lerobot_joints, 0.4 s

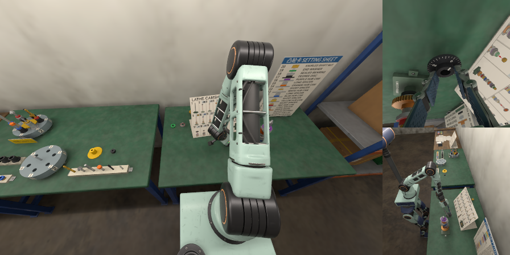R joints 7 50 5 129 54 -37 -4, 458 -146 73, 33 -46 -82, 82 57 0, 35. Torso joints 435. Base. Camera -4 131 806, 62 -4 -78, -6 -100 0
{"j1.pos": 7.2, "j2.pos": 50.5, "j3.pos": 4.5, "j4.pos": 129.2, "j5.pos": 53.8, "j6.pos": -37.1, "j7.pos": -3.9, "grip.pos": 25, "t1.pos": 435.5, "forward.pos": 0.0, "left.pos": 0.0, "turn_left.pos": 0.0}

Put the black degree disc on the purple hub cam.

{"j1.pos": 6.4, "j2.pos": 35.6, "j3.pos": 0.2, "j4.pos": 131.0, "j5.pos": 51.0, "j6.pos": -22.7, "j7.pos": -20.0, "grip.pos": 0, "t1.pos": 435.6, "forward.pos": 0.1, "left.pos": 0.0, "turn_left.pos": 0.0}
